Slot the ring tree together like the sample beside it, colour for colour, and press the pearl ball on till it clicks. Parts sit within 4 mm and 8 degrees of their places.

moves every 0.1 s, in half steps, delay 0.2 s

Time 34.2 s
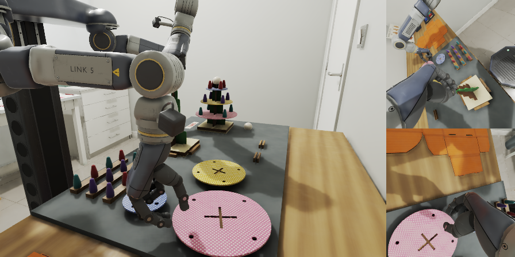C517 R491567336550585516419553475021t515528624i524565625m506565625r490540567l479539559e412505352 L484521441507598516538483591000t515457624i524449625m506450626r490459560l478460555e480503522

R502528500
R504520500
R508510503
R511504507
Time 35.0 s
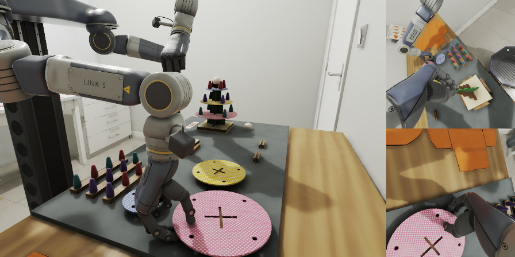C517 R494575336550585515419553475021t515529624i524565625m506565625r490540567l479539559e417508357 L484521441507598516538483591000t515457624i524449625m505449625r490458560l478460555e480503522

R488492497511500463500t501513497i499494498m500494498r500500498l500500499e421530457
R488494497511500463500t502523492i498489496m500489496r500500497l500500497
R488496499511500465500t504532485i498484494m499484493r500500497
R490496499511500465500t503526487i498486495m499486494r500500497l501500497
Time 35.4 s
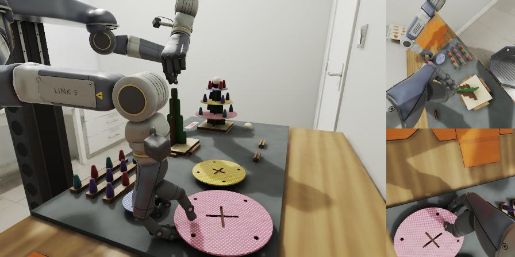C517 R495573337567572520432570479016t515532623i523563625m506563624r490540566l479539559e404513349 L484521441507598516538483591000t515457624i524449625m505449625r490458560l478460555e480503522

R490496499511500465500t503524487i498486494m499486493r500500497
R490498499511500465500t503525486i498485494m500486493r500500497l501501498
R492500499511498465500t504526485i498484494m500486493r500500497l500500498
R494500501508500473500t504527485r500500497l500500498
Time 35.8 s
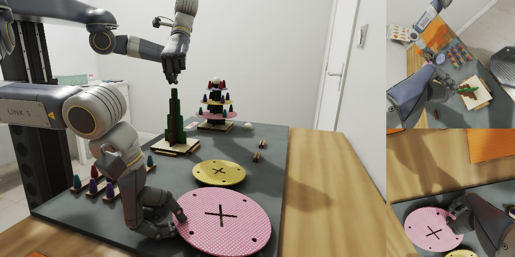C517 R494572336583549525453587486000t516544620i522558623m505557622r490540562l479539555e389522346 L484521441507598516538483591000t515457624i524449625m505449625r490458560l478460555e480503522

R496500502503500486500t503528485i498484494m499486494l500500498
Rt503530483r499501498l500501498
hold
Rt504531482i498483492m502487493l500501499
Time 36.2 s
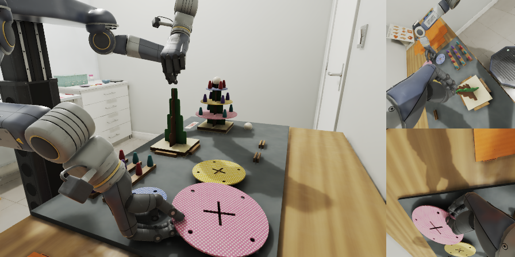C517 R493571336591531528470595491000t516543621i522556624m504554622r491540558l479540553e380530349 L484521441507598516538483591000t515457624i524449625m505449625r490458560l478460555e480503522

Rr500501499l500501499
hold
R498498500
Rt502531482r500502499
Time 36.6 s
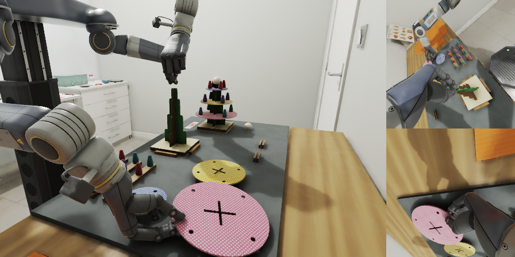C517 R493571336591531528470595491000t517542621i522556624m508554623r490541557l478541551e380530349 L484521441507598516538483591000t515457624i524449625m505449625r490458560l478460555e480503522

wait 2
Li500502500
R498496502
R498482502500500496500
R498468502503500490500e490496497 Lt500498499i499502499
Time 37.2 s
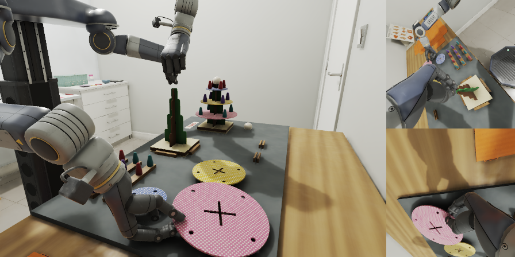C517 R493571336591531528470595491000t517542622i522556624m508554623r490543556l478541551e380530349 L484521441507598516538483591000t515457624i525449626m505449625r490458560l478460555e480503522

R498462502505500486500e486498497
R496460500503500486500 Lt500497499m500502499
R496462502503500488500
R498466502503500490500
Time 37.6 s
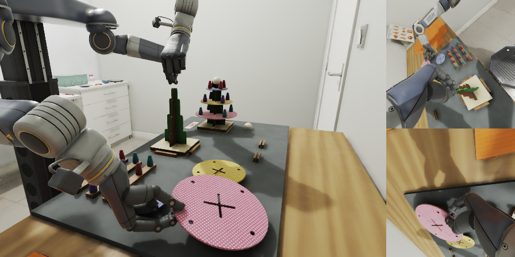C517 R493565336593524528477597493000t517542622i522556624m508553623r490543556l478541551e378530348 L484521441507598516538483591000t515457624i524449626m505450625r490458560l478460555e480502522

R500480502503500492500
R498492502
R498498502t501532482i499484493 Li499502499
hold
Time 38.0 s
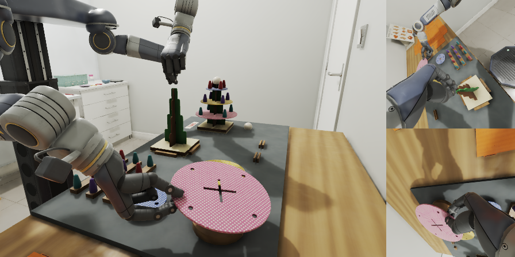C517 R493559336594518529483598495000t517542622i521556624m508553623r490543556l478541551e376531349 L484521441507598516538483591000t515457624i524449626m505450625r490458560l478460555e480503522

hold
Rt501533481i496487495
R501484508498496500500 L498494502500498500500t500501500i500499501m500498501r500500501
R505460516498488498500 L498486502500494502500t500517502i502484503m501482503r500500502l500500502
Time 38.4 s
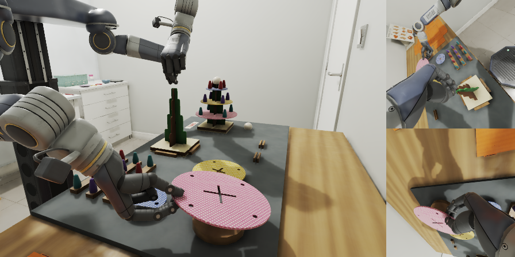C517 R492559336594517529483598495000t517541622i525554623m509554623r490543556l478541551e376531349 L484521441507598516538483591000t515457624i524449625m505450625r490458560l478460555e480503522

R507442531498480496500 L500482502499486506500t500535502i503468502m501470502r500501505l500501504
R512434549498474496500 L502486502501474510500t500537500i500467499m500470500
R517434560496470496500e529466485 L502490502501468514500t500524498m500477498r500501503
R519438562496468496500 L502492502499464514500i498485496
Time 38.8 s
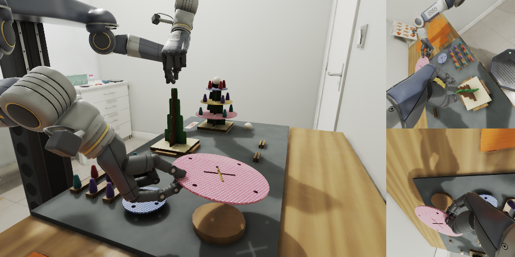C517 R494550341591517538485599492000t517542622i523555624m509554623r490543556l478541551e377529347 L484518441503599516531484594038t515481626i526428629m506427628r490459564l478461558e480502521

R517442562496468496500 L502494504497464514500i499495498
R516446564499468494500 L502494504495464514500t500501500i499499499e494504520
R512452563499466494500 L502492504495464514500
R509454563499466494500 L500492504495464512500
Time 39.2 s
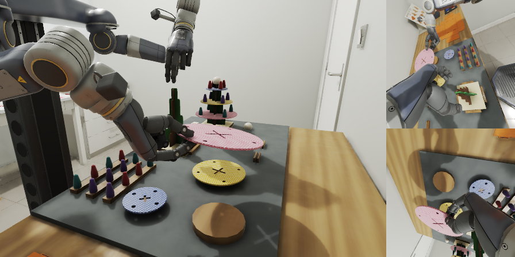C517 R497537355580515558491599487000t517542622i523555624m509554623r490543556l478541551e384522345 L484517441488598514507487599073t515497624i524409626m506410626r490460566l478461559e480502524

R504458565499468494500 L500494504495466512500
R498462566501468494500 L500494504493466511500
R490470567501468494500e526486502 L500494504491464511500
R484476569501468494500e522490504 L501492506491464511500
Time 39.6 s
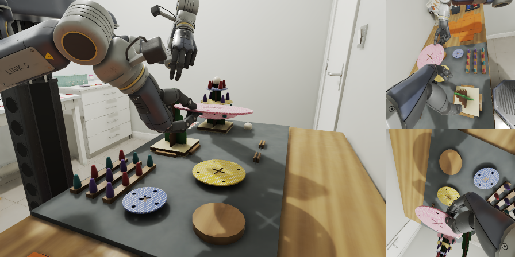C517 R499528370563513576499599484000t517542622i523555624m509554623r490543556l478541551e391518345 L484515442476597505481490598073t515497624i524410626m506410626r490460566l478461559e478504528

R476482572501468494500e518498506 L499492506491464511500
R469488574501468494500 L500494504491464509500
R463494573501468494500t502533480i498486494m496486493 L497496506489466509500
R461498575501466494500 L497494506489466509500e486510525
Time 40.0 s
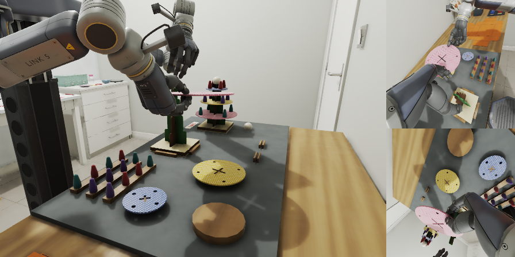C517 R494523385544511589506599485000t517542622i523555624m509554623r490543556l478541551e395516346 L484514442468594491455494589073t515497624i524410626m506410626r490460566l478461559e476507533

R463500581503468494500 L498494504489464507500
R466500585502470496500t502534480i497488495 L498494504487464507500
R475498582500476496500 L497494506487464507500
R487498575500484498500e523498512 L497494506488464505500
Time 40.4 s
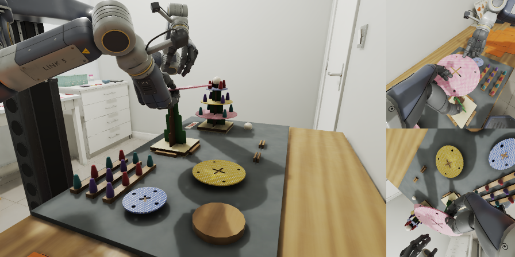C517 R485523403521508597514598489000t517541622i524554624m509554623r490543556l478541551e397519348 L484513442467591474433498575073t515497624i524410626m506410626r490460566l478461559e472510538

R498500564 L497494506486464503500
R501498554 L496494504486466503500
R501500538 L496494504486466503500
R498500518 L496494504486464503500
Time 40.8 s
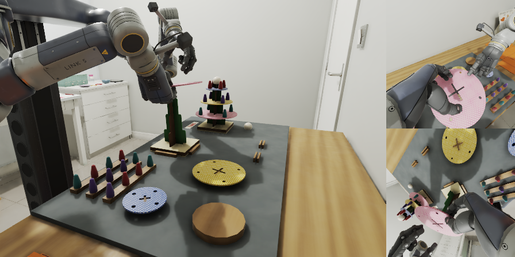C517 R483523418512508599516598490000t517542622i524555624m509554623r490543556l478541551e401520351 L485512442474586456416502554073t515497624i524410626m506410626r490460566l478461559e469514542

L496494504486464501500
L494492503488466499500
L494496501488470499500e498504498
L494500501490476499500
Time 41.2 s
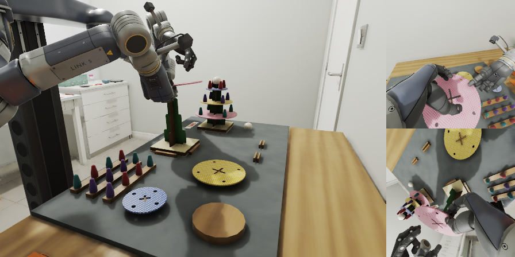C517 R483523422512508599516598490000t517542622i524555624m509554623r490543556l478541551e403521352 L485510443487580442405505529073t515497624i524410626m506409626r490460566l478461559e466518543

R498498500 L496502502494484499500
hold
L498500500500498500500
hold
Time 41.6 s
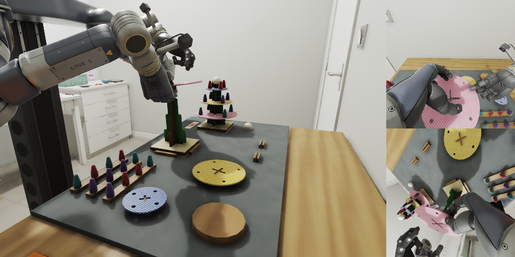C517 R483523422512508599516598490000t517542622i524555624m509554623r490543556l478541551e403521352 L484510443497577436401507513073t515497624i524410626m506409626r490460566l478461559e466520543

hold
hold
hold
R498500498t503534479i497488494 L496498500
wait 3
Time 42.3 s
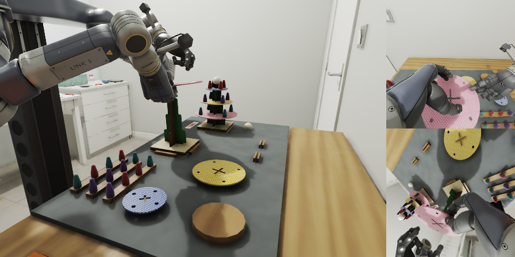C517 R483523422512508599516598490000t517542622i524555624m509554623r490543556l478541551e403521352 L484510443497577436401507513073t515497624i524410626m506409626r490460566l478461559e466519542

R498502502504500502500 L498510500
R496506502506500505500 L498522500
R496506500505500507500 L498528500
R498506500505500508500 L496526502
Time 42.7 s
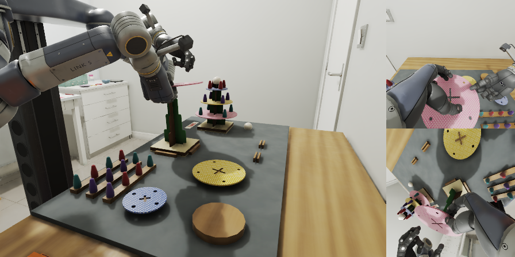C517 R483524421512507599514599492000t517542622i524555624m509554623r490543556l478541551e403521352 L484512442497577436401507513073t515497624i524410626m506409626r490460566l478461559e465520542

R498508502507500507500 L496528502
R498508502507500507500 L498528502e481518508
R498508500505500507500 L498524502
R496506500503498506500 L496522500
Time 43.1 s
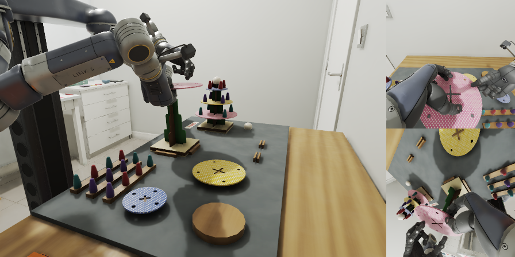C517 R483525421512503599509600496000t517542622i524555624m509554623r490543556l478541551e403522353 L484518442497577436401507513073t515497624i524410626m506409626r490460566l478461559e461526543

R496508500504498504500 L498522500500500498500
R498510500 L498520500
R498512502 L498518500t499499500
R498512502 L498522500
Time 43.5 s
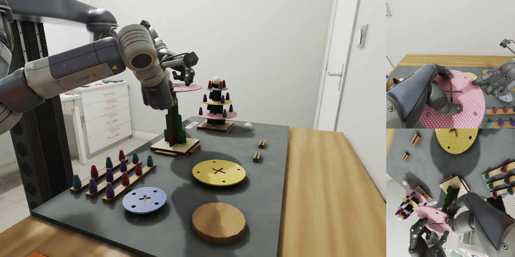C517 R483527421511501599505600499000t517542622i524555624m509554623r490543556l478541551e403523354 L484523442498576435401508513073t517498624i524410626m507410625r490460566l478461559e457530545

R498512502t504533480m496484492 L498526500t496499500
R498510502 L498528500t493500500m497502500
R498506502 Lt490500500
Rm499487493 Lt487501500m496504500
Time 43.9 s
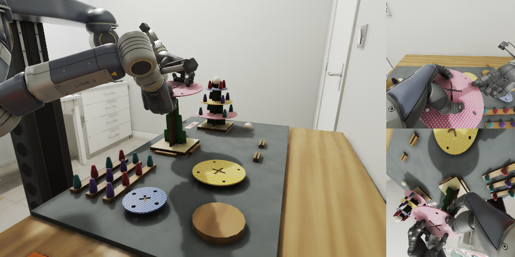C517 R483530421511500599505600499000t517543622i524556624m507555624r490543556l478541551e402525355 L484524442498576435401509514072t523496624i524410626m510407625r490460566l478461559e455532545

Lt485501500m495505500l500500501
Rt503533480m500489494 Lt484501500
R500500502 L500520502t482501499m494505500
R500492502 L500502502t481501499m494506501
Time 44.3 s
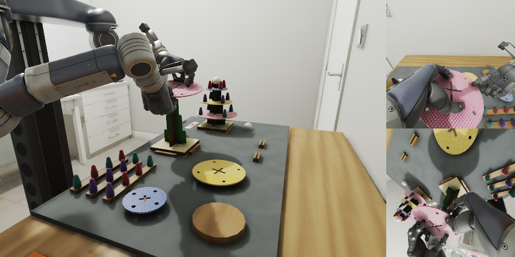C517 R483530421511500599506600499000t517543622i524556624m504555624r490543556l478541551e402525355 L484524442498576435401510514072t523496625i524410626m509407625r490460566l479461560e455532545

R500482500 L500482502t490497499i500502500m496504500e525476494
R500474498 L500460502t495490500i500505500m499506500r500500498l500500498
R496472500 L498442502t502483499i499509500m501507499r500500497l501500497
R494472501t503531481i497485494e505482492 L496442500t502505500i500498500m501498500r500500501l501500500
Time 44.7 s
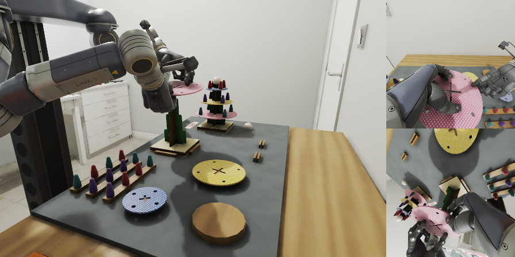C517 R483529422511500599505600499000t516543622i524556624m504556624r490543556l478541551e403525355 L484522442497577436401508513070t513496625i524410626m505410625r490460566l479461560e458529545

R496474500 L496452500t501510500l500500501
L496472500
R500496500 L498490500
R498498502 Li500499500
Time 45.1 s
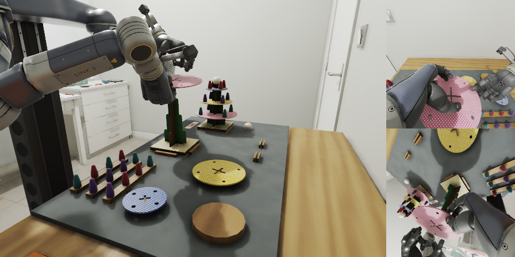C517 R483523421511501599505600499000t516543622i524556624m504555624r490543556l478541551e404522353 L484510443498577436401508513069t515494625i524411626m506410625r490460566l479461559e465521542

hold
L496502502
R496502502496500500500 L494514503
R496506504492500499500 L493528505e479522512
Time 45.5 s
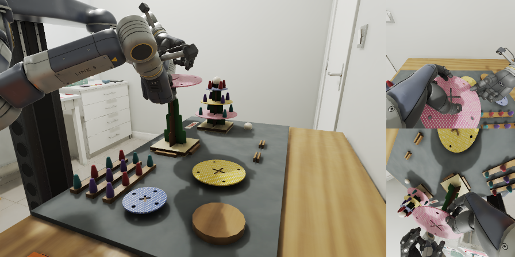C517 R483523421511501599505600499000t516543622i524556624m504555624r490543556l478541551e404521353 L484510442497577436401508513071t515496625i524410626m506410625r490460566l479461559e466520542

R493508505490498499500 L493538505e473528516
R493508507490498501500 L492538505
R493508507490498501500 L492536505
R493508505492498499500 L492532505
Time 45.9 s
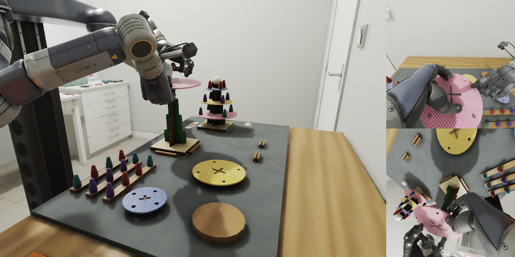C517 R482525422510507599505600493000t516543622i524556624m504555624r490543556l478541551e404520353 L483516443497577436401508513071t515496625i524410626m506410625r490460566l479461559e462524544

R496508504t502531481i496485493m501487493 L494528503
R496510502498500500500 L498522500
R498512500 L500518500
R498514500i498483493m502487494 L498518500
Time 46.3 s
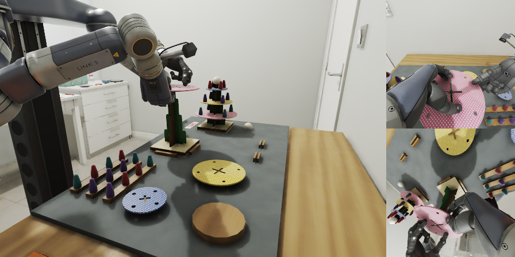C517 R482527423509511599505599488000t516543622i523556624m503555624r490543556l478541551e405519353 L482523444498577436401508513072t515497625i524410626m506410625r490460566l479461559e456531546

R498512502 L500516500
R498510502 L498512500
R498506502 L498508500m500499501
hold
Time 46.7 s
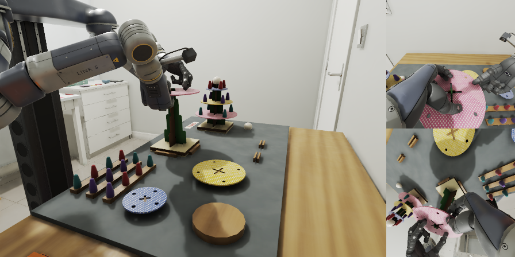C517 R481530423509512599505599488000t515543622i522556624m504556624r490543556l478541551e404521353 L482526444497577436401508513072t516497625i524410626m506410625r490460566l479461559e453533546

hold
Ri498483492m501486493 Lt499500499
R498500500 L498504500t499503499i500497500m500497500
R498514500 L498518500
R500530500t502532481i495486493 L500532498t499504500i500498500m500497500e477514506
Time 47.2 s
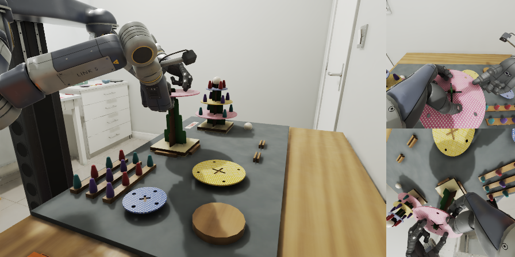C517 R481530423509512599505599488000t516543622i524556624m503555624r490543556l478541551e404521353 L482527444498577436401508513072t515497624i524410626m506410626r490460566l479461559e452534546

R500540500 L500542498m500497500
R500542500 L500544500
R498542500i497484492m503487493 L500544500t498501500
R498540500e493514505 L500544498
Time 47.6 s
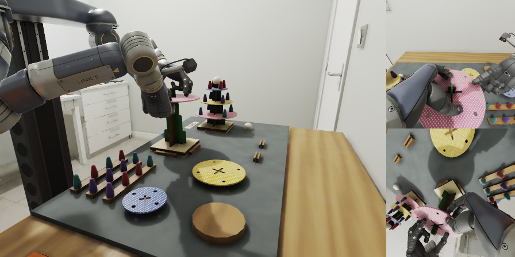C517 R482536423509512599505599488000t515543622i523556624m502555624r490543556l478541551e403524354 L482533444498577436401508513077t515500624i524407626m507407625r490460566l479461559e447537547

R500542500e495512506 L498546498m499499500
R500542500t502531482i500483492m500486492e495514508 L500544500
R500538500e495514508 L500542500m499500500
R498534500t501524487i498487494m500489494 L500538500
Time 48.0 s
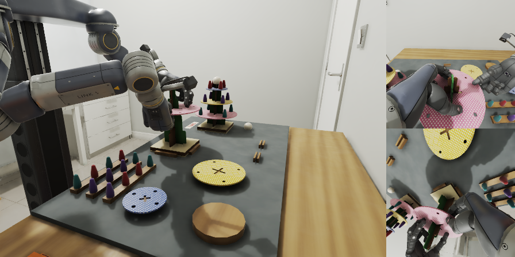C517 R482545422509512599505599488000t515543622i520556624m505555624r490543556l478541551e401528356 L483542443497577436401508513078t515500624i524407626m507406625r490460566l479461559e439542548

R498520500t499509496i495495498m501497498 L498524500m499501500
Rt499500500i496501500m501501500 Lm499502500
Rt499498500i499502500m500502500
R498498502t500498499i499503500m500503500
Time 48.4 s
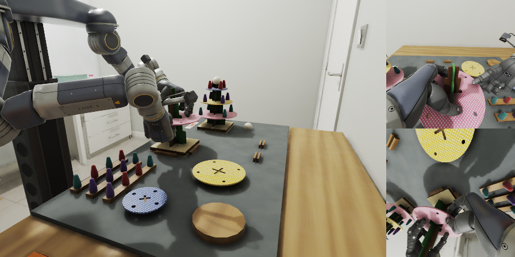C517 R482553422509511599505599488000t516542622i522556624m505556624r490543556l478541551e400530357 L483549443498577436401508513079t514500624i524407626m506405625r490460566l479461559e434544548

Rt500497499i499504500m500504500 Lt500499501m500502500
Rt500492501i501507501m500505501r500498504l500500503
Rt500492502i502505501m500505501r500499504l500499503 Lt500499500
R498498498t500493502i502502501r500498507l501498505 Lt501496500i500501500m500503500r500500499
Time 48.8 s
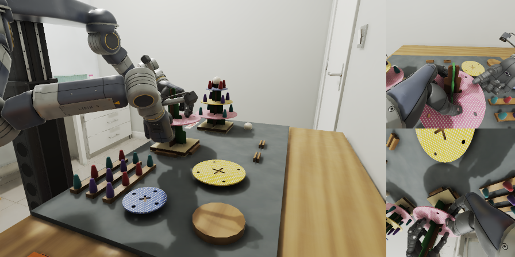C517 R482553422509512599505599488005t515539621i521559624m506559624r490543556l478541551e400530357 L483549443497577436401508513078t514500624i524407626m506406625r490460566l479461559e434544548

R497498486l500499503 Lt501487500i499506500m500506500r500500497l500499498
R497498470t500498501i501500500m501501500r500500503 Lt501479500i499510501m500510500l501500497
R495496461i501500500r500500502l500500502 Lt500487500i500506500m500506500r500500497l501499497
R496492459r500500502 L498502500t500499500i500501500m500501500r500500497l501499498
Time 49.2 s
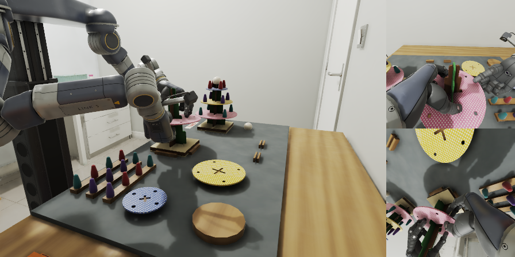C517 R482553421509512599505599488018t515530624i523564625m506564625r490540563l479540556e399530357 L483549443497577436401508513070t515495625i524409626m506410625r490460565l478461559e434544548

R495490461 L500514500t500508500i500496500m500496500r500500497l500500498
R495490465r500500501l500500502 L500528500t499510500i500496500m500495500r500500497l500500498
R498492480 L500536500t499509500i500496500l500500498
L498536500t498508500m500496501r499499499l500499499
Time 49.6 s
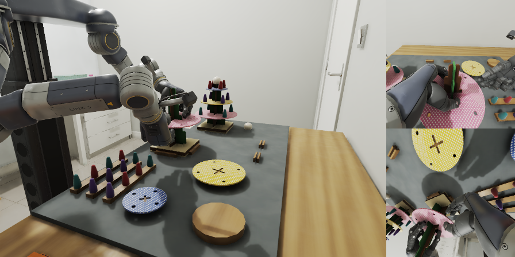C517 R482552413509512599505599488020t515529624i524564625m507564625r490540565l478540558e398529355 L483550443498577436401508513054t516483625i523415626m506415625r491460562l479460556e433545548

Rl501499501 L498530500t498507500i500498500l500500501
R498500502 L500524502r500499502l500500502
L500520502m499498500
L500516500t498504499i500499499r500500502l501501502
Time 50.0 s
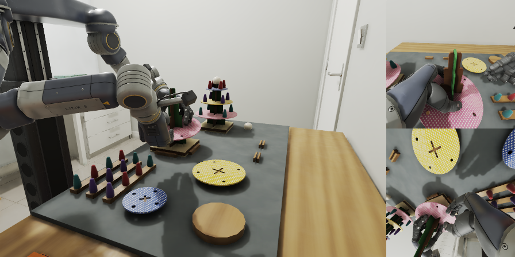C517 R481550410509512599505599488020t515529624i524564625m507564625r490540566l478539560e397529354 L483557443498576436401508513067t517492625i523410626m507411625r490459559l479460554e429546549

L498510500r500500502
L498510500502502502500l500500502
L498508500m499499500r500500502
L498508500l500500501
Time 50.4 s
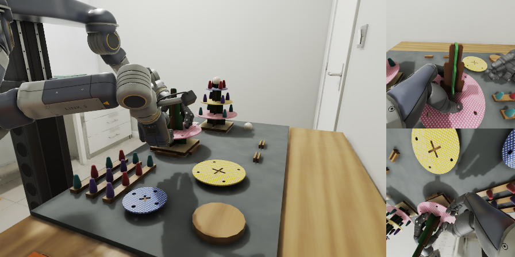C517 R481550410509512599505599488020t515529624i524564625m507564625r490540566l479539560e397529354 L483559443498576435401508513070t518494625i523409625m507409625r490459562l479461556e428546549

hold
hold
R496488500490490503500t500498500i500502500m500501500 Lt497504500i500499500
R492478499478478504500e539448487 Lt497505500i500498501m499498501r500500501l500500501
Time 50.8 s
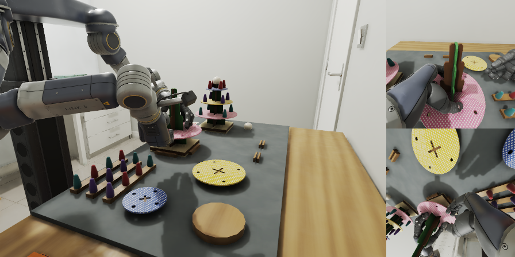C517 R481551410509512599505599488020t515529624i524564625m507564625r490540566l479539560e397529354 L483559443497576436401508514071t518494625i523409625m507409625r490459564l479460558e429546549

R484482499469468505500 Lt497507500i500497501m499497501r500500502
R478490500463464505500 L498506500i500498500l500500501
R476496500460462500500 L498496500t496507499m499496500
R476500502460460498500 L498484502t495506499m499495500
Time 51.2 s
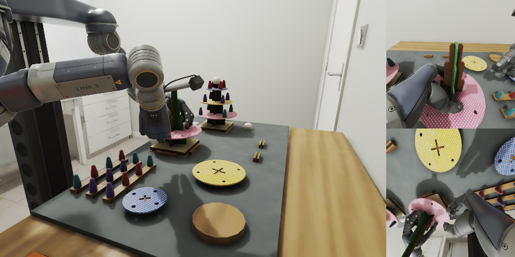C517 R478548409491529595506596471023t515528624i524566625m507565625r490540566l479539560e404520352 L483559443497576436401508514074t519496625i523406626m507409625r490459565l478461559e429546549

R476502502460460496500 L501470510502502498500t496505499m499497500
R476502504461460493500 L506456523506506499500t499500500m499500500
R478504504463462491500e524458506 L515438535514510499500t501499500m500501500e563440532
R478506504463462489500 L524422544520516498500t501498500e583412539
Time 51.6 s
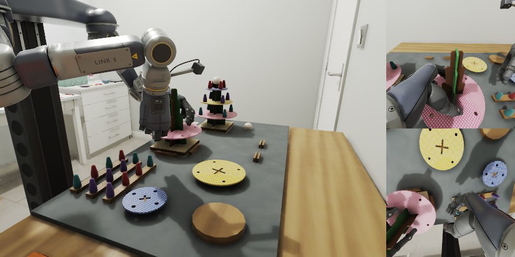C517 R472550409466556576520583447023t515528624i524566625m507565625r490540566l479539560e412510353 L484555445496578437401507515084t514503624i523405625m506404625r490459566l478461559e431545550

R478506504463460485500 L530412545522520496500e583396537
R476508504466460481500 L532410543522520496500e569392532
R476508504468462479500 L524412544525522494500
R474510504468462477500 L512416549525522494500
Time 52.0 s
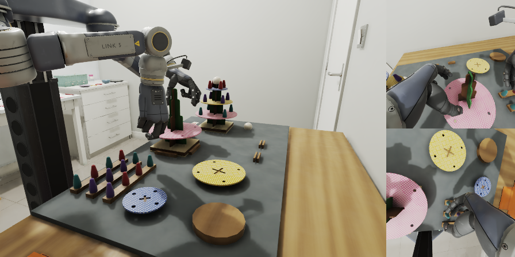C517 R468551408455575549541566437023t515528624i524566625m507565625r490540566l479539560e416502354 L489541453491585448404506526081t515501624i523405625m506405625r490459566l478461559e446528558

R472510504470462473500 L489436551523520494500
R472512504472462471500 L469460553521518494500
R472516504474462472500e491484489 L453484560521520492500
R472520502477462470500e489484489 L444500571523522490500
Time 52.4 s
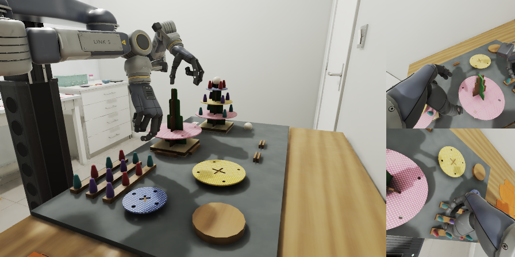C517 R463555408463592512572537442023t515528624i524566625m507565625r490540566l479539560e416498353 L491523466489594468410504543081t515501624i523405625m506405625r490459566l478461559e453508563

R474522500479464468500 L451510582523522490500
R478526500483466470500 L462516589523522490500e412510540
R486526501490476479500 L470520594521520490500e401518533
R494524501495488488500 L476520592519518490500
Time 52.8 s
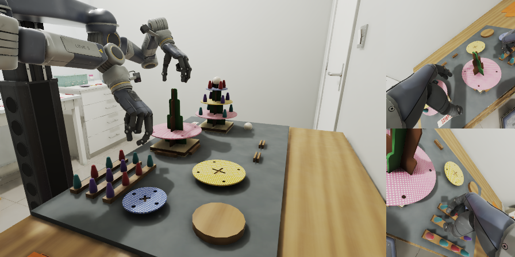C517 R458560407485598488592509461023t515528624i524566625m507565625r490540566l479539560e414495351 L480524483493599486418502558081t515501624i523405625m506405625r490459566l478461559e440506572

R498516500 L483516575513514491500e423540505
L489510553508510495500e455546492
R498500498500500500500 L494506528506504497500e481528492
hold
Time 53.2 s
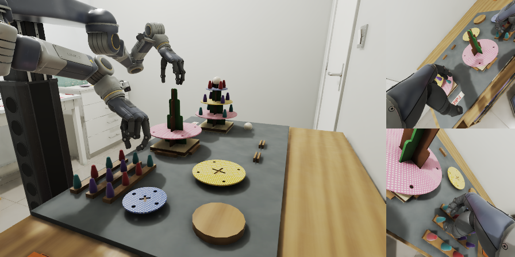C517 R457564407494598483595500469023t515528624i524566625m507565625r490540566l479539560e412496350 L476527500498600498425500566081t515501624i523405625m506405625r490459566l478461559e419512577

hold
R498498500
L498498500
hold
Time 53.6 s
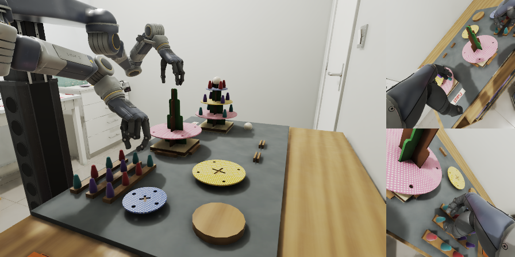C517 R457564407494598483595500469023t515528624i524566625m507565625r490540566l479539560e412496350 L476528504500600500426500568081t515501624i523405625m506405625r490459566l478461559e416516576

R498506500
R498518498
R498526498502498500500
R498532500
R498530500t500505500i500496500m500495500
